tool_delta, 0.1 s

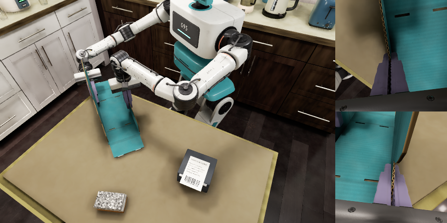R -366 750 741, 34 50 -80, -92 0 -39, 2. L -189 727 692, 0 100 0, -92 0 -39, 2. Base. Camera 1632, 0 75 67, 100 0 0

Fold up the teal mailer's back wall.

R500499502500499500499 L500500500500500500498 B500500500
